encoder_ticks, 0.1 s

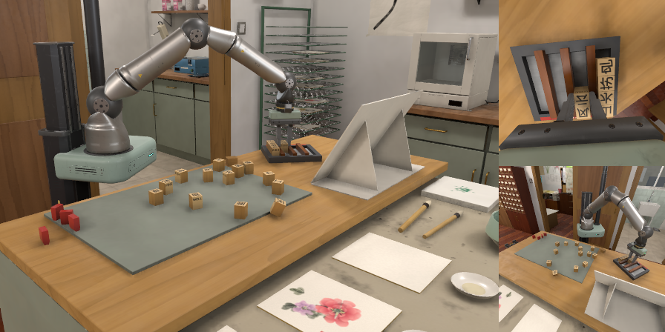R joints -18 48 10 76 -9 57 -81, 615 253 49, 0 0 -100, -94 -35 0, 27. Torso joints 511. Base. Camera 835 -1341 468, -21 93 -30, 98 22 1
1842,2594,2157,2910,1948,2695,1123,27,511,0,0,2048

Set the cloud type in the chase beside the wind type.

1842,2594,2157,2910,1948,2695,1123,42,511,0,0,2048
